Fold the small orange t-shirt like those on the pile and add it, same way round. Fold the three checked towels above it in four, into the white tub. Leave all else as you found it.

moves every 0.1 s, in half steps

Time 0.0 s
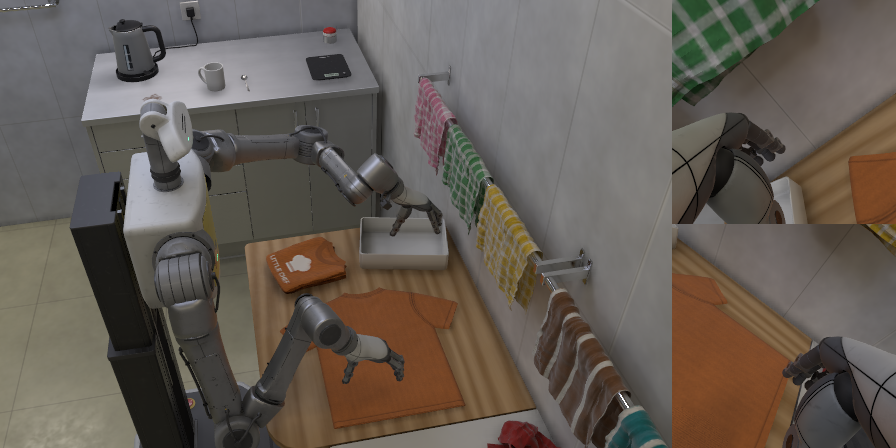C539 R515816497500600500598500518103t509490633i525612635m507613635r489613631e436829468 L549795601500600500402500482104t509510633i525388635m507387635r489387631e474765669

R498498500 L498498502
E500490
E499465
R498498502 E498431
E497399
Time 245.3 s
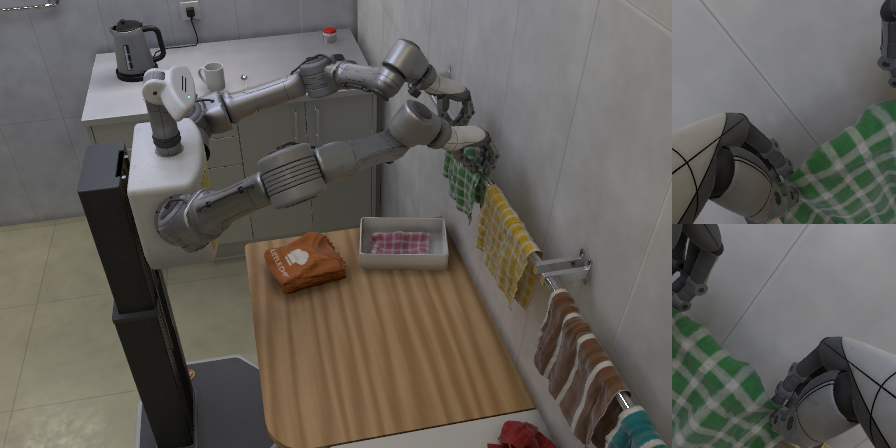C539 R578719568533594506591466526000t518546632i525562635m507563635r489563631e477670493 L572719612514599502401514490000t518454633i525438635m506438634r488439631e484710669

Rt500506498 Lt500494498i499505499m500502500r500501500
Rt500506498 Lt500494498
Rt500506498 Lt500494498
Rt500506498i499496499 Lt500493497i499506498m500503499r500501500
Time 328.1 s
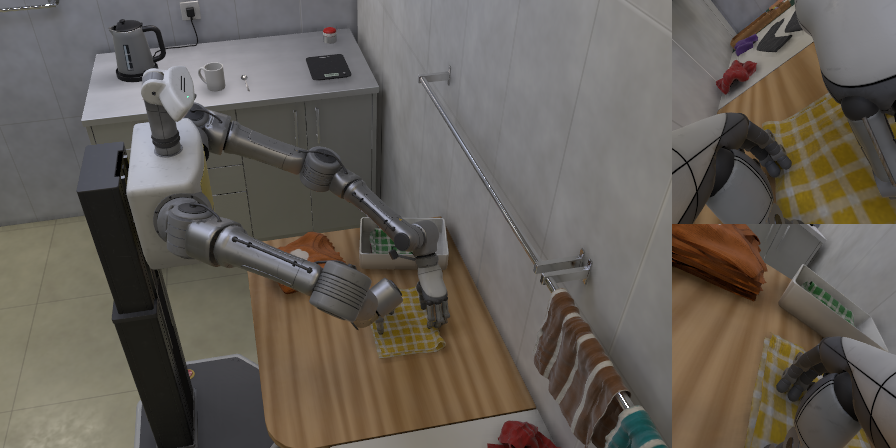C539 R524847567500600500514500599055t513515634i525586635m507586635r489587632e498735485 L558847571500600500471500596055t513485634i525414635m507414635r488414632e483767639

hold
R498506500500500500500m500501501
hold
Rt500502499
Ri499500500 Lt500499500i501500500m499500501
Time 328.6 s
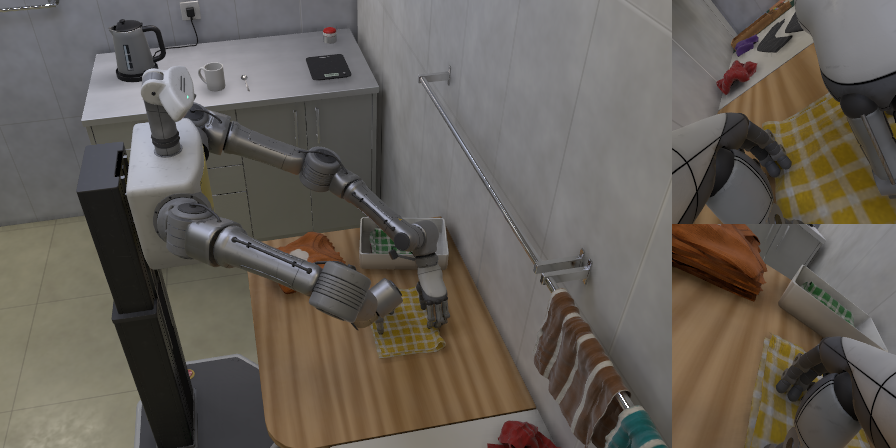C539 R524847567500600500514500599054t513515634i525586636m507586635r489587632e498735484 L558847571500600499471501596055t513485634i525414635m507414635r488414632e483767640

hold
Rt500503500i500497500m500497500r500497500 Lt501496500i500503500m500502500r500503500
Rt501504501i500495500m500495500r500495500 L495504503t501495500i500505500m500505500r500505500
Rr500495500 L495502503t501495500r500506500
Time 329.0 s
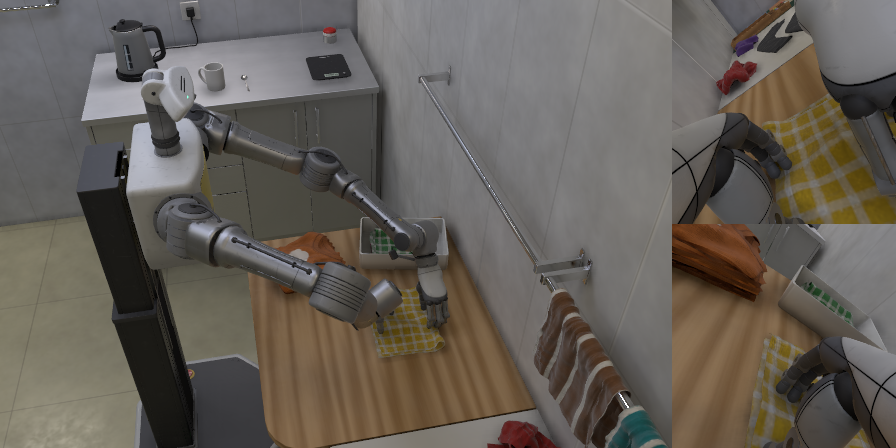C539 R524847567500600501514499599050t513517634i525584636m507583635r489583632e497735484 L558847570500600499471501596050t513482634i525416635m506417635r488417632e483767640

Rt501504500i500495500m500495500r500495500 Lt501495500i500505500m500505500r500506500
Rt501505500i500495500m500495500r500495500 Li500505500m500505500r500506500
Ri500494500m500495500r500494500 Lt501496500i500505500r500506500
Rt501504500i500494500m500495500r500494500 Lt501496500i500505500m500505500r500506500
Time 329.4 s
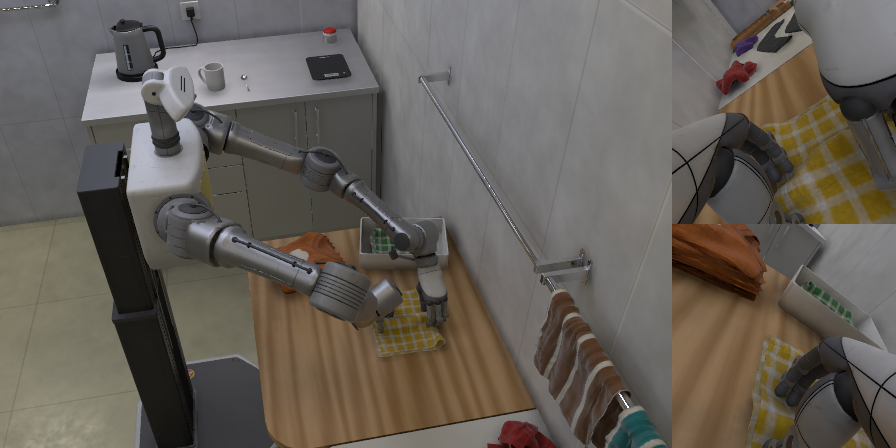C539 R524847567500600500514500599042t513520634i525579636m507578635r489576632e498735484 L558847570500600499471501596041t514478634i525420635m506422635r488425632e483767640

Rt501505500i500494500m500495500r500494500 L497504504t501496500i500505500m500505500r500506500
Ri500494500m500495500r500494500 Lt501496500i500505500r500506500
Rt501505500i500494500m500495500r500494500 Lt501496500i500505500m500505500r500506500
Rt501505500i500494500m500495500r500494500 L495504505t501496500i500505500m500505500r500506500
